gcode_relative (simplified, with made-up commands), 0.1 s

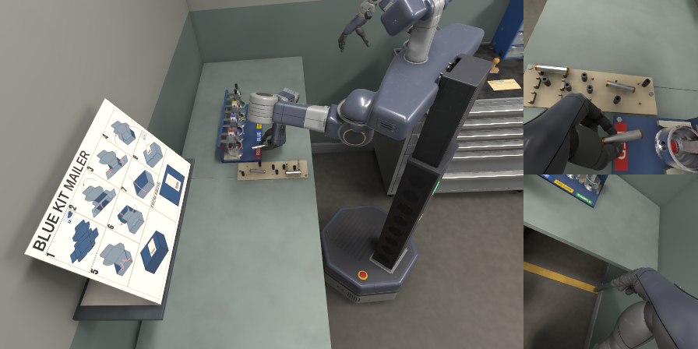R 421 -367 242, -24 -11 -97, 87 41 -26, 96, tips 15 -12 123, 21 106 124, 4 106 125, -13 107 122, -28 104 102. L 484 234 53, 62 33 -72, 75 -50 42, 2, tips 15 -34 124, 16 -58 125, 7 -45 63, -10 -42 56, -22 -42 51. Base. Camera -249 936 1074, 47 -43 -77, -75 -66 -9

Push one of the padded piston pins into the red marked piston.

T2 G91 G1 X6.9 Y4.0 Z-2.6 A-0.1 B-0.9 C-4.6 S0.0
